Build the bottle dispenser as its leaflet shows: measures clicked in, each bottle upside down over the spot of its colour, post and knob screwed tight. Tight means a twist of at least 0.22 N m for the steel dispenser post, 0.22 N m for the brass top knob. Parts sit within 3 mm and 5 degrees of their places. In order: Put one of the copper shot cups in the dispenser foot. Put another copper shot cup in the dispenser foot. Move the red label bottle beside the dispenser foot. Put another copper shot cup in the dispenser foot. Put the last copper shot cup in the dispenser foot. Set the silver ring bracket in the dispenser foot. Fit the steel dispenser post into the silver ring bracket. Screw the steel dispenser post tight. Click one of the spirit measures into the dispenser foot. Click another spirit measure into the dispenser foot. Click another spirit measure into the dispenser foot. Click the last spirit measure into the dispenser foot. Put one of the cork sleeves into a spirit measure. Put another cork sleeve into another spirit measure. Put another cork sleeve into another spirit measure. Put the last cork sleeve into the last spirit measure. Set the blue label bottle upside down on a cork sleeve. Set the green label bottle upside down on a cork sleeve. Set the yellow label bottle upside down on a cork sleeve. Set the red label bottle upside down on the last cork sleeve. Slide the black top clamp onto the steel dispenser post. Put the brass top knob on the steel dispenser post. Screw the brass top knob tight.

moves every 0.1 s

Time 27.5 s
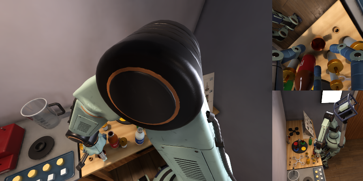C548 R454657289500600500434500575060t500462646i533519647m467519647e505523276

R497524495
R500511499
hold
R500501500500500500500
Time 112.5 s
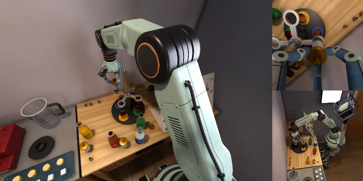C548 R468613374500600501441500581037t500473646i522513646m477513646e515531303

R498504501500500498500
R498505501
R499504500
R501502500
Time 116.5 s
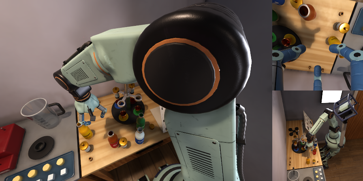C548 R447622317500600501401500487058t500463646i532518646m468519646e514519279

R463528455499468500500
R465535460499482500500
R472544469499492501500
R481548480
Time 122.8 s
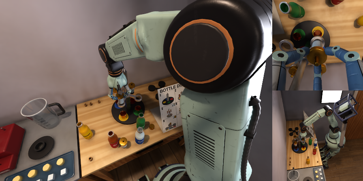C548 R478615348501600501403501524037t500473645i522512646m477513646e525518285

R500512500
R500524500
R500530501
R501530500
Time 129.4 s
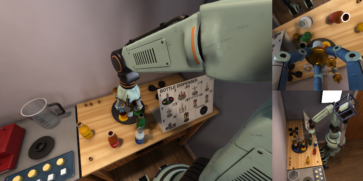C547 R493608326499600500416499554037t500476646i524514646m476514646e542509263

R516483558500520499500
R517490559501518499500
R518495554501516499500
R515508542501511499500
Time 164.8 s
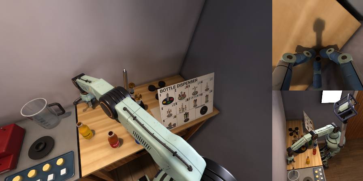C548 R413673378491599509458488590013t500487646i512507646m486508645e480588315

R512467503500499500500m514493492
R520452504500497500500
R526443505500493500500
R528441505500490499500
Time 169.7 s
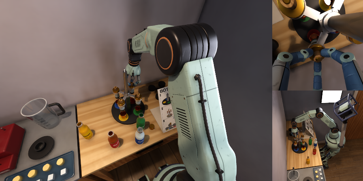C548 R493627384490599498414492550023t500478647i515508645m483510644e526532309

Rt500488503i504503499m495503500
Rt500488502i505503500m494504501
Rt500488502i506504502m492505503
Rt500488501i507504502m492505502
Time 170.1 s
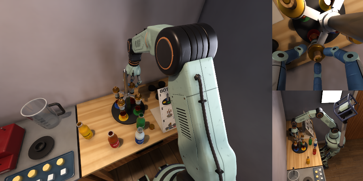C548 R493627384490599498414492550044t500463650i521512646m476514646e526532309

Rt500488501i507504502m492504502
Rt500488500i506504501m493504501
Rt500489500i506504501m493504501
Rt500490499i506503500m494504500
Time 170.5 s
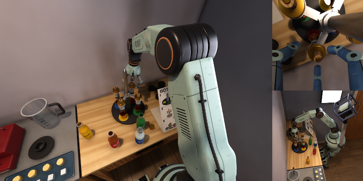C548 R493627384490599498414492550065t500448650i528516647m467519647e526532309

Rt500491499i506503500m494503500
R500498500t500488497i512507500m492505500
R500487500502500500500i511507499m493504499
R499473499504500501500
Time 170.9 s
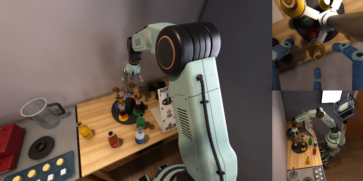C548 R493624384490599500414491550088t500436647i539523647m459524647e526531308

R498455498508500503500t500498499
R496441497510499504500i502501500
R492436496511498504500
R486436495512496504500
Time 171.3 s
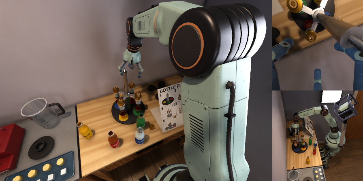C548 R490598383484598515414479546092t500435647i542524646m458525646e530522296

R478440493512492503500
R471445492512489501500
R460456489510484498500
R452468485507480494500
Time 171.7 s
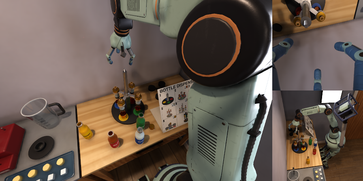C547 R476576379481594527407474524092t500435647i542524647m458525646e530517286

R448481477504478490500
R448491467501476487500
R458501455498476483500
R470508446495476479500
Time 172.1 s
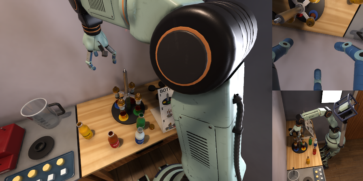C548 R456574363494597523401496489093t500435647i542524647m458525646e521519286

R481512440494477477500
R489516439494477476500
R496519437494477474500
R501522437495476473500
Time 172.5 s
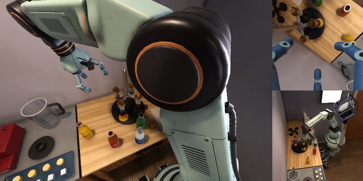C548 R453581336523596518415529455093t500435647i542524647m458525646e513520280

R505526439497475474500
R508530441498473475500
R511535444499470476500
R514539448500468477500
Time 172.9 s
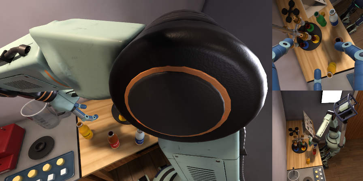C548 R457594311546582533457553427093t500435647i542524647m458525646e509519272

R518542452501467477500
R520545456501466478500
R522548461500465478500
R523549466499466476500
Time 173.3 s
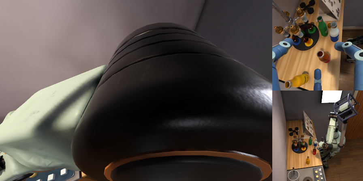C548 R466614294548565560519559421093t500435647i542524647m458525646e505519262

R524548471499468475500
R525550475500469473500
R526549480502472470500
R529550484503475468500
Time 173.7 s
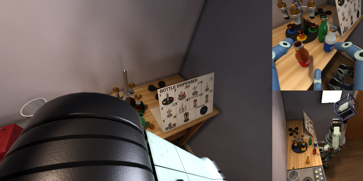C548 R476635284540543581573539444093t500435647i542524647m458525646e490528251

R532551491504481467500
R536550499505487468500
R540546513504497473500
R539537525503507480500
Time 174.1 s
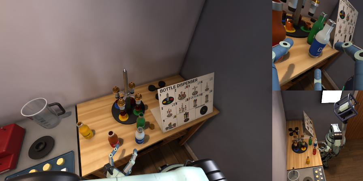C547 R493655287543519588589505456093t500435647i542524647m458525646e468553241

R531525529502512489500
R520512524500512497500
R511504513500508500500
hold
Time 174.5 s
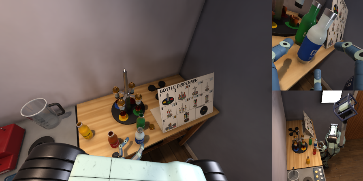C548 R501660295556515582583500443093t500435647i542524647m458525646e462564253

hold
hold
R500503503499500500500
R501505506
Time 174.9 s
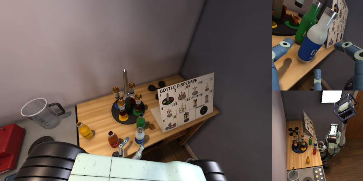C548 R501661295556516581582500443093t500435647i542524647m458525646e462564254

R505505511
R510504515
R513503518
R512503518
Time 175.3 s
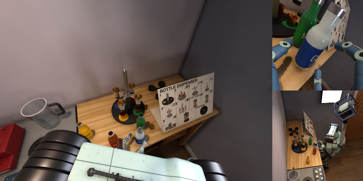C548 R505662302556516581582500443093t500435647i542524647m458525646e461566260

R506502514500500500500
R501501509
hold
R499500501
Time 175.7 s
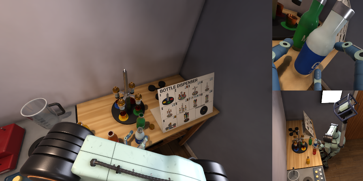C548 R506663305556516581582500443093t500435647i542524647m458525646e462567265

hold
hold
Rt500515500i490494500m508495500
Rt500527500m510494500
Rt500516503i492495500
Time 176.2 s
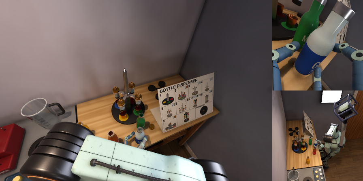C548 R506663305556516581582500443069t500454647i535521647m465520646e462567265

Rt500523498i501501500
Rt500530491i498498500
Rt500530490i496496499m502499500
Ri493490499m502494501
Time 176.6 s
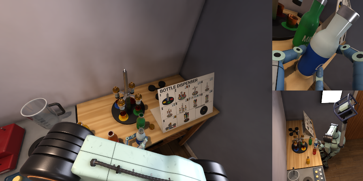C548 R506663305556516581582500443064t500466646i535527647m467526647e462567265

Ri491482498m503486500
Ri490479496m505481499
Ri490479496m508480497
Ri490479496m510479496
hold
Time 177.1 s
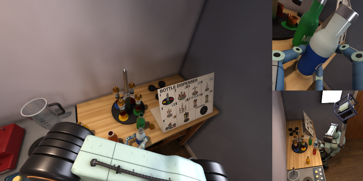C548 R506663305556516581582500443063t500464647i535524647m468524648e462567265

R500499501
R498493502501501502500
R495484505502502506500
R489467513506504515500
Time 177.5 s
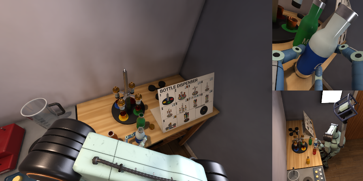C548 R505659306556518581582504442063t500463647i534523647m467522648e464562266

R482452520512505525500
R478446524520505533500
R477446525526504536500
R477448525530503537500
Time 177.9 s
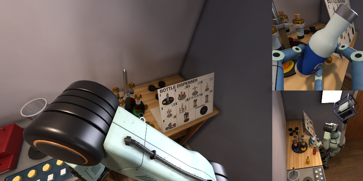C548 R496638316553521582564554445063t500463647i534523647m467522648e480540270

R477450525532503537500
R476451526532503538500
R476452527531503538500
R477454528531504539500
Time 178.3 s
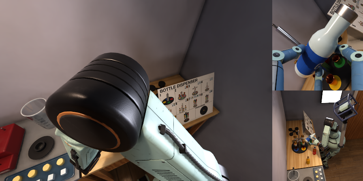C548 R486616328549511587516596479063t500463647i534523647m467522648e491530273

R477456529530504540500
R476458531530503540500
R476461534531503539500
R476469541531504538500
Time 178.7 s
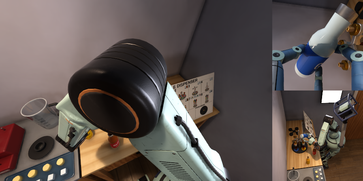C548 R476597342551501586458587524063t500463647i534523647m467522648e496528276

R476479548531505536500
R477492555532506533500
R478505558530506528500
R480517555524506521500
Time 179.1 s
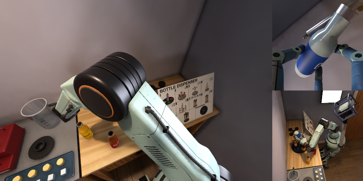C548 R467592364562491578429537560063t500463647i534523647m468522648e487541288

R484523546516506514500
R491520529508503507500
R497513511502500501500
R499506501
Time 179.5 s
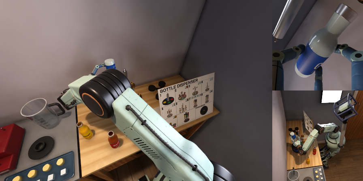C548 R463599377568488572430518569063t500463647i535523648m468522648e481556297

hold
hold
hold
R499505502
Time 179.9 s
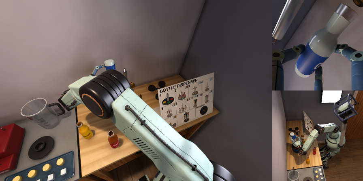C548 R462600377568487573430518569063t500463647i535523648m468522648e481556297

R498509503
R498508502
R500504500
R501502498
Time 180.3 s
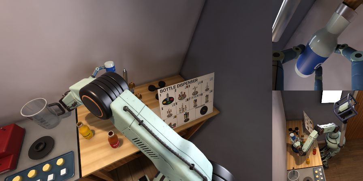C548 R462603378568487573430518569063t500463647i535523648m468522648e480559298

R502501497
R502501497
hold
R501499498
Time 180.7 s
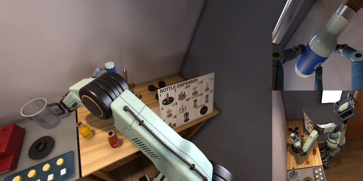C548 R462603377568487573430519569063t500462647i535523648m468522648e480558298

R501500498
R501500498502501501500
R501501498503501502500
R501500498502500501500
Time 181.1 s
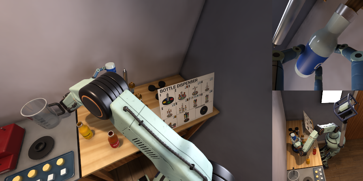C548 R463604377568487572430516570063t500462647i535523648m468522648e479559298

hold
hold
hold
R502501497504500502500
